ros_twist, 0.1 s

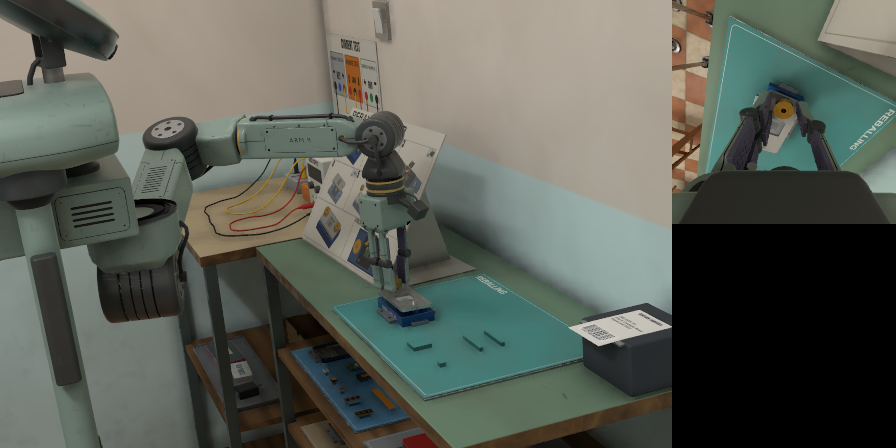R 655 135 60, 0 0 -100, 91 42 0, 32. Camera 111 -1446 638, 26 92 -27, 95 -30 -11

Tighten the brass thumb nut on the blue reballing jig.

twist: {linear: {x: -0.001, y: -0.003, z: 0.002}, angular: {x: 0.00, y: 0.00, z: 0.00}}
gripper: {position: 0.021}
